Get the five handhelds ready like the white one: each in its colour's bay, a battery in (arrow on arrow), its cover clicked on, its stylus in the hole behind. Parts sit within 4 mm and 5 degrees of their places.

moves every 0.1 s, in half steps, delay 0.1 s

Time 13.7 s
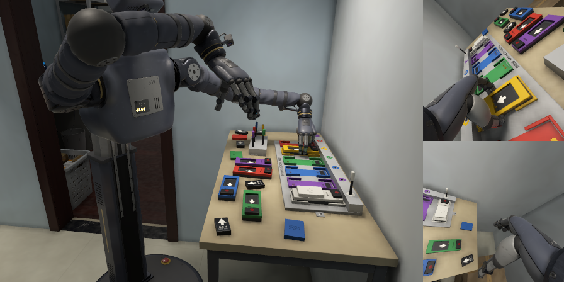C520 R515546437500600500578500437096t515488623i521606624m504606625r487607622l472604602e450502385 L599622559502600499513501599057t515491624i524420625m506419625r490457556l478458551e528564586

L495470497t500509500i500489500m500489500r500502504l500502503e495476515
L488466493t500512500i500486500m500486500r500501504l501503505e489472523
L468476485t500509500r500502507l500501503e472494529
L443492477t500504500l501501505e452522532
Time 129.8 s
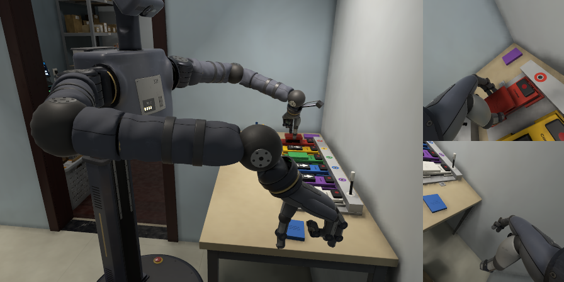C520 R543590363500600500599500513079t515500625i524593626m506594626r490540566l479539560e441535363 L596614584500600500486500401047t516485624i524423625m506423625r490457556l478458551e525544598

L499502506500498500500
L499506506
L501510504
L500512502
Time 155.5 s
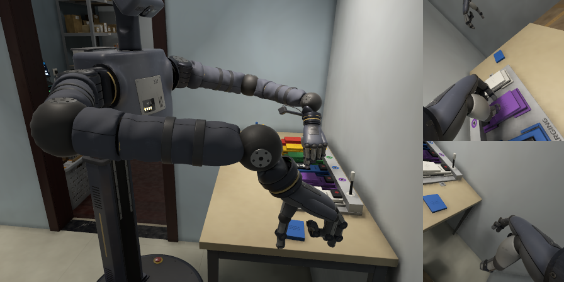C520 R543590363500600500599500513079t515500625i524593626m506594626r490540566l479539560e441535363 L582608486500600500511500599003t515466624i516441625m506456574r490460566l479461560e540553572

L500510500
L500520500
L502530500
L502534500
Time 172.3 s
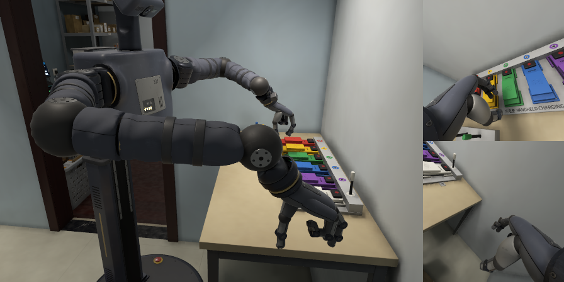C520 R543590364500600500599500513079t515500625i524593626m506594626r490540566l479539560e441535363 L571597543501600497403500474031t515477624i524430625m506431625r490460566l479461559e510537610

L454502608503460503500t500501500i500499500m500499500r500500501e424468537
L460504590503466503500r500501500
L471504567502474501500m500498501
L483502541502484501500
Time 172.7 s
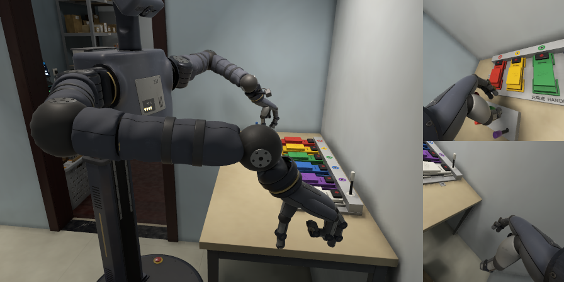C520 R543590364500600500599500513079t515500625i524593626m506594626r490540566l479539560e441535363 L561597567501600499415500447028t515475624i524431625m506432625r490460566l479461559e494529618

L492502518
L499502506500498500500r500499500
L500502502
hold
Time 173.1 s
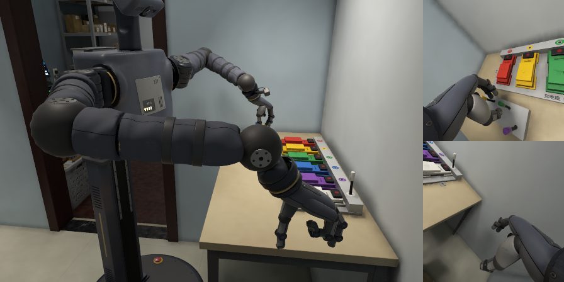C520 R543590363500600500599500513079t515500625i524593626m506594626r490540566l479539560e441535363 L558597572500600500420500441030t515475624i524431625m506430625r490460566l479461559e490527619

hold
L500510500t500496500i500504500m500505500
L500520498
L500530498i500504500m500505500
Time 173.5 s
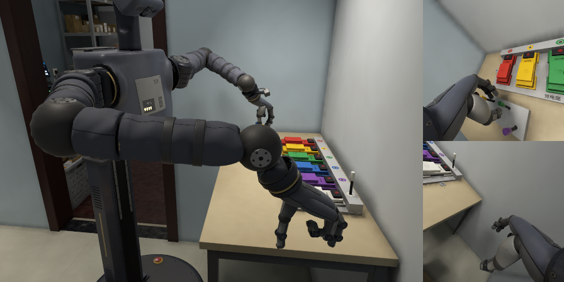C520 R543590363500600500599500513079t515500625i524593626m506594626r490540566l479539560e441535363 L558598572500600500420500441026t515474624i524433625m506433625r490460566l479461559e490527619

L500534500t500497500i500504500m500505500
L500532500t500497500i500504500m500505500
L500524500t500497500i500504500m500505500
L500512500t500497500i500504500m500505500
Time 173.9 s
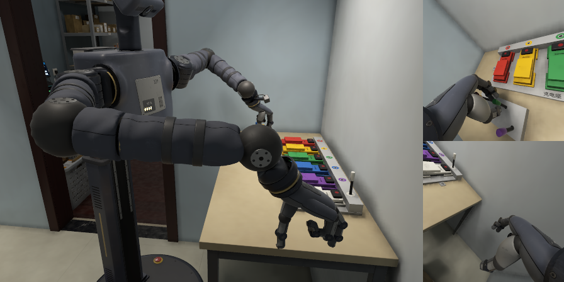C520 R543590363500600500599500513079t515500625i524593626m506594626r490540566l479539560e441535363 L558605572500600500420500441015t516469624i524439625m506440625r490460566l479461559e493528619

Lt499497500i500504500m500505500
Lt499497500i500505500m500506500
Lt500496500i500505500m500506499
Lt500501500i500505500m500501499
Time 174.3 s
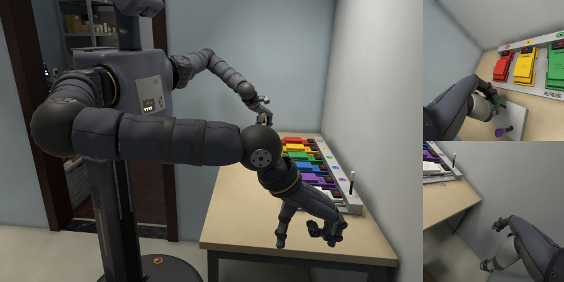C520 R543590363500600500599500513079t515500625i524593626m506594626r490540566l479539560e441535363 L558605572500600500420500441007t515467624i524444625m506446626r490460566l479461559e493528618

Li500505500
Lt500496499i500501499m500503499
Lt500494499i499499499r500500498l500500499
Lr500500497l500500498
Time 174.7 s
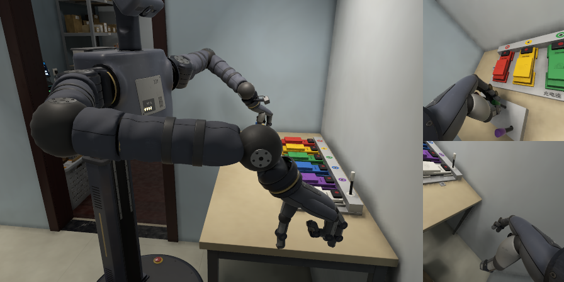C520 R543590363500600500599500513079t515500625i524593626m506594626r490540566l479539560e441535363 L559605572500600500420500441006t515468624i524447625m506446625r490460566l479461559e493528618

Lt500496499l500500498
Li500501500
L500492500l500500499
L500478500
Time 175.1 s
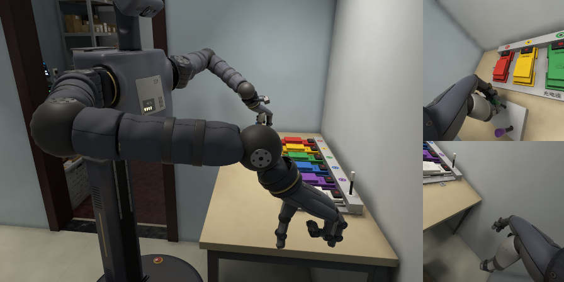C520 R543590363500600500599500513079t515500625i524593626m506594626r490540566l479539560e441535363 L558605572500600500420500441006t515467624i523445625m507446626r490460563l479460557e493528618

L500454500
L503436497
L518442488
L537464475
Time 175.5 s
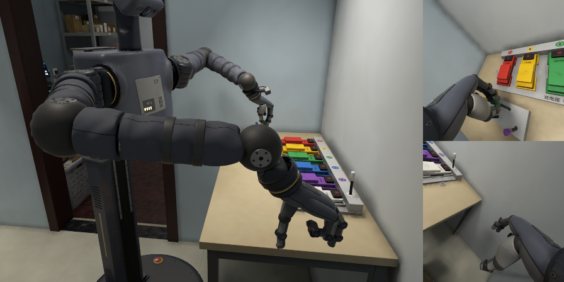C520 R543590363500600500599500513079t515500625i524593626m506594626r490540566l479539560e441535363 L559594572501600500420500441006t515467624i524445625m507446626r490460563l479460557e490527619

L568486457
L593498443
L607504431
L612502426502500500500
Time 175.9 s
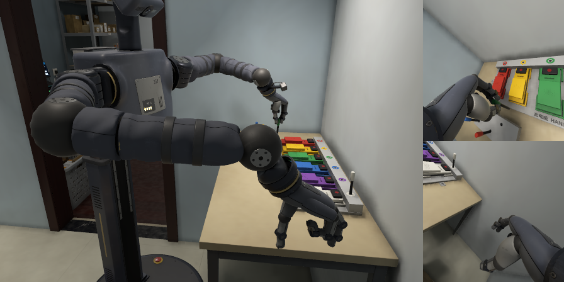C520 R543590364500600500599500513079t515500625i524593626m506594626r490540566l479539560e441535363 L576591562500600499420500441006t515467624i524445625m507446626r490460563l479460557e504533614

L612500426e602534418
L612502426
L612500428
L609502431
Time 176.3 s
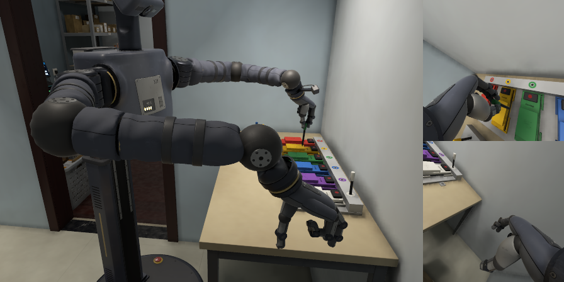C520 R543590363500600500599500513079t515500625i524593626m506594626r490540566l479539560e441535363 L600591545499600500420499441006t515467624i524445625m507446626r490460563l479460557e527542596

L593502443
L570502457
L543500475e524494455
L520500489e511494479
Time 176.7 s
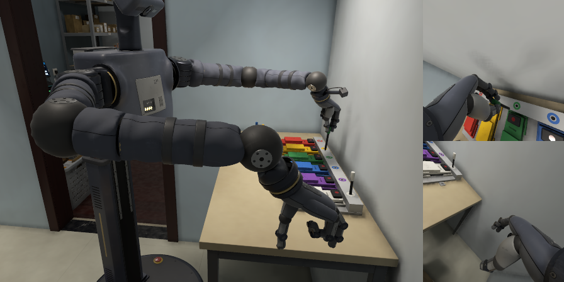C520 R543590363500600500599500513079t515500625i524593626m506594626r490540566l479539560e441535363 L618591533499600500420499441006t515467624i524445625m507446626r490460563l479460557e539545577

L508500498
hold
hold
hold
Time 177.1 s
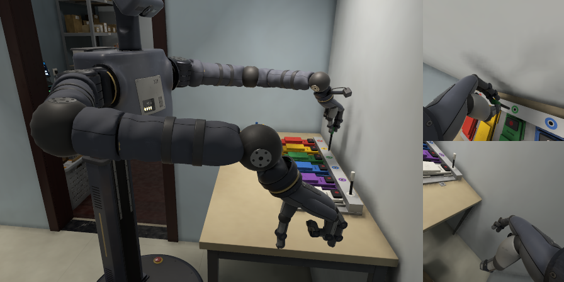C520 R543590363500600500599500513079t515500625i524593626m506594626r490540566l479539560e441535363 L620591533500600500420500441006t515467624i524445625m507446626r490460563l479460557e541545574

L501510494
L504518489
L504524491
L503524497
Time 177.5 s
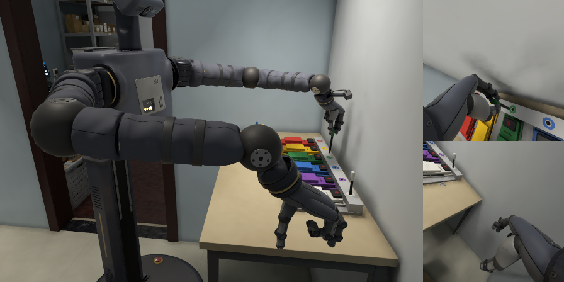C520 R543590363500600500599500513079t515500625i524593626m506594626r490540566l479539560e441535363 L621593531500600500420500441006t515467624i524445625m507446626r490460563l479460557e541545573

L502524500
L500524500
L498522500
L498516500
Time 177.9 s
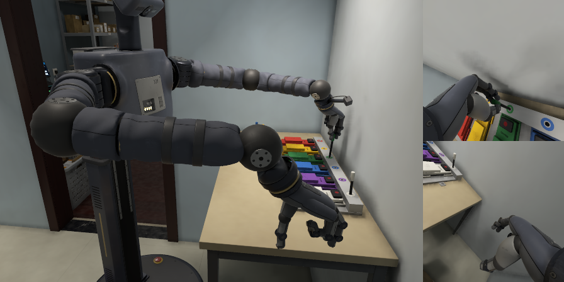C520 R543590363500600500599500513079t515500625i524593626m506594626r490540566l479539560e441535363 L621598531500600500420500440006t515467624i524445625m507446626r490460563l479460557e541547572

L500510500
hold
hold
hold
L498506500
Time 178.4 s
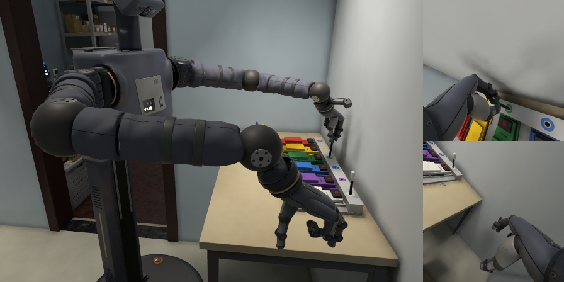C520 R543590363500600500599500513079t515500625i524593626m506594626r490540566l479539560e441535363 L621600531500600500420500440006t515467624i524445625m507446626r490460563l479460557e541548572

L496512501
L497518505
L497520505
L497516505
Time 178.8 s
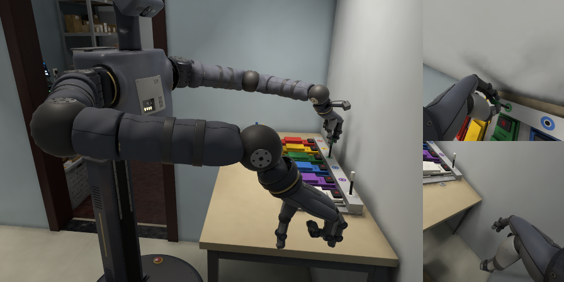C520 R543590363500600500599500513079t515500625i524593626m506594626r490540566l479539560e441535363 L620602532500600500420500441006t515467624i524445625m507446626r490460563l479460557e541549572

L497512503
L497508503
hold
hold
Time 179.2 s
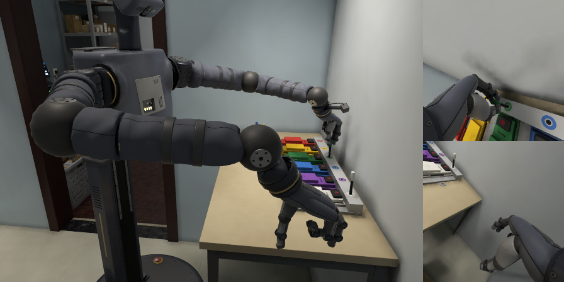C520 R543590363500600500599500513079t515500625i524593626m506594626r490540566l479539560e441535363 L620604532500600500420500441006t515466624i524445625m507446626r490460563l479460557e540550573

hold
Lt500499500m500502499
Lt501500500i500499500m500500501
Lt500501500i500498500m500498500
Lt500503500i500497500m500497500
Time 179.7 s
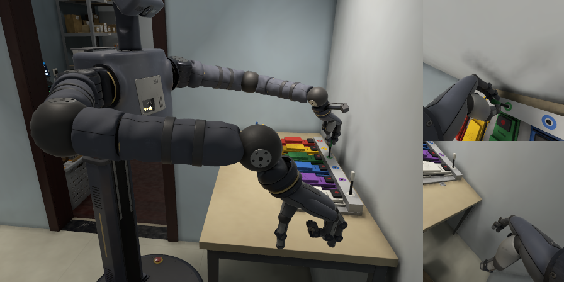C520 R543590363500600500599500513079t515500625i524593626m506594626r490540566l479539560e441535363 L620604532500600500420500441008t516467624i524444625m507445626r490460563l479460557e540550573

Lt500504500i500496500m500496500
Lt500508500i500491500m500489500r500500501l500500501
Lt500508500i500489500m500487499r500500502l500500502
Lt499504500i500491500
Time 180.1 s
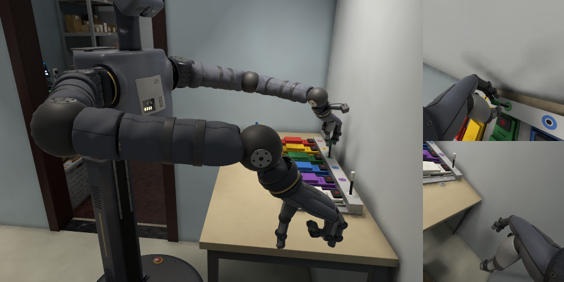C520 R543590363500600500599500513079t515500625i524593626m506594626r490540566l479539560e441535363 L620604532500600500420500441021t516473624i524437625m507437626r490460564l479460557e540550573

Lr500500502
Lm500499500l500500501
L500496500
L500488500
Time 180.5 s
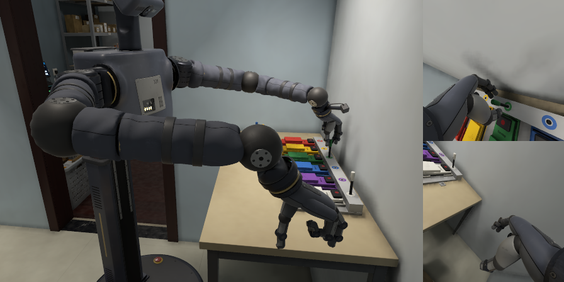C520 R543590363500600500599500513079t515500625i524593626m506594626r490540566l479539560e441535363 L620604532500600500420500441031t515476624i524431625m507430625r490460566l478461559e540550573

L500478500
L500468500
L495470505500502500500
L487484513500504500500
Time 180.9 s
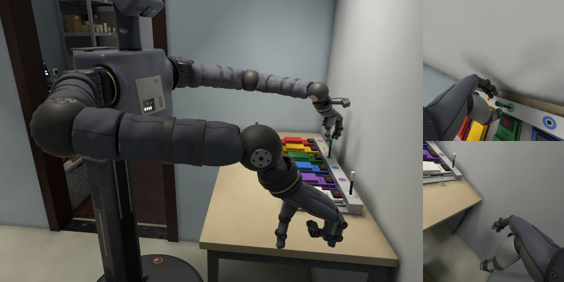C520 R543590363500600500599500513079t515500625i524593626m506594626r490540566l479539560e441535363 L620598533500600500419500441031t515476624i524431625m507430625r490460566l478461559e540548574

L470496530500510500500e479486548
L447500552500518500500
L427502575500524500500
L413502591499528502500
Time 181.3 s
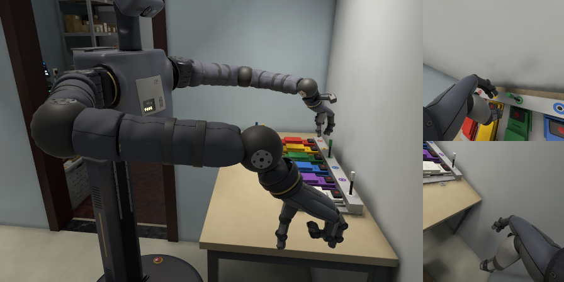C520 R543590363500600500599500513079t515500625i524593626m506594626r490540566l479539560e441535363 L609597543501600501413501451031t515476624i524431625m507430625r490460566l478461559e531545590

L404500597499532502500
L402502597500534500500
L402502597500534500500
L402502597499532502500
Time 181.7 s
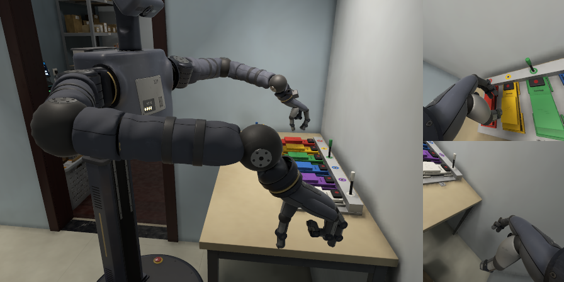C520 R543590364500600500599500513079t515500625i524593626m506594626r490540566l479539560e441535363 L588597565501600501403501475031t515476624i524431625m507430625r490460566l478461559e505534613

L404502597499532502500e363438553
L405500595500532500500
L416500586500528500500
L431502572499522502500
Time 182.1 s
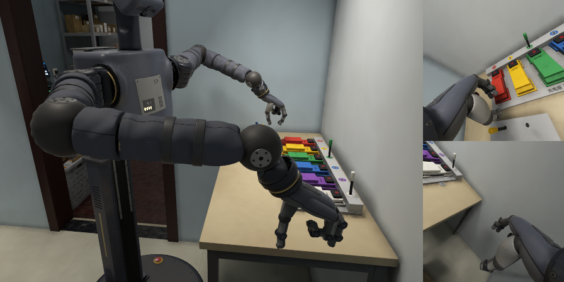C520 R543590364500600500599500513079t515500625i524593626m506594626r490540566l479539560e441535363 L567597585501600500400501498031t515476624i524431625m507430625r490460566l478461559e477521621

L454502548499516502500
L475502526500510500500
L491502513
hold
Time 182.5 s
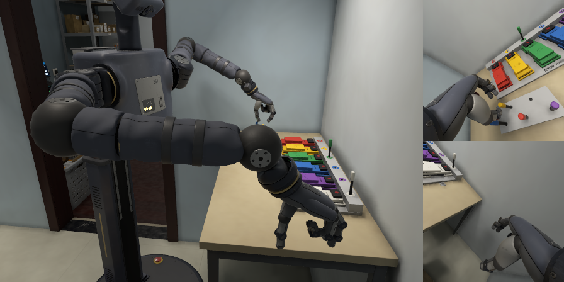C520 R543590363500600500599500513079t515500625i524593626m506594626r490540566l479539560e441535363 L561597592500600500400500506031t515476624i524431625m507430625r490460566l478461559e469515621

hold
hold
L500512498t500494500i500504500m500505500
L500522498
L500530500t500495500i500504500m500505500
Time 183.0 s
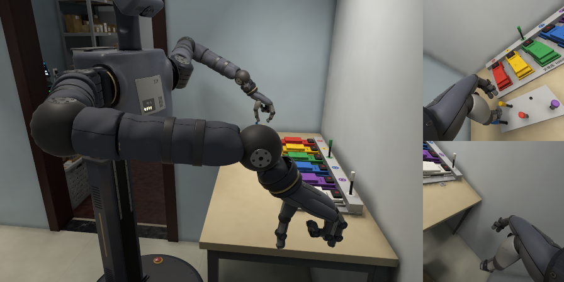C520 R543590363500600500599500513079t515500625i524593626m506594626r490540566l479539560e441535363 L560598592500600500400500506028t515475624i524432625m507432625r490460566l478461559e469515621

L500534502t500495500i500504500m500505500
L500530500t500496500i500504500m500505500
L500522498t500495500i500505500m500505500
L498512500t500495500i500505500m500505500
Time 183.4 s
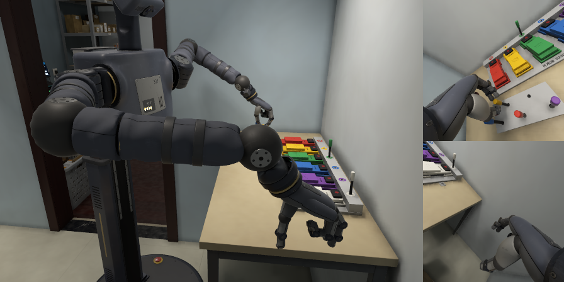C520 R543590363500600500599500513079t515500625i524593626m506594626r490540566l479539560e441535363 L560604592500600500400500506015t515468625i524437625m507439625r490460566l478461559e471517621

L498506500t500495500i500505500m500505500
Lt500495500i500505500m500506500
Lt500498500i500501500m500501500
Lt500496498i499501499m499501498r500500499l501500499
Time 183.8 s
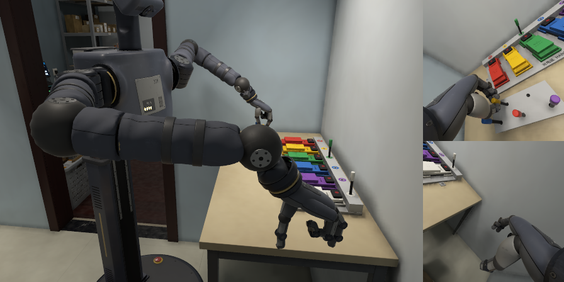C520 R543590363500600500599500513079t515500625i524593626m506594626r490540566l479539560e441535363 L560605592500600500400500506006t515464625i524442626m507444626r490460566l478461559e472518621

Lm499501498r500500498l501500498
Lm500501499r500500497
hold
L500500500
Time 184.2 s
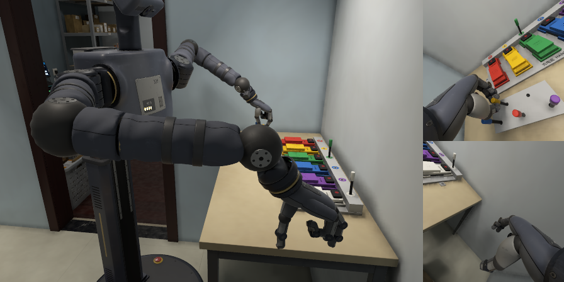C520 R543590363500600500599500513079t515500625i524593626m506594626r490540566l479539560e441535363 L560606592500600500400500506006t515463624i523442625m506444625r491460564l479460558e472518621

L500490500
L500478500
L500454500e481488498
L505436497
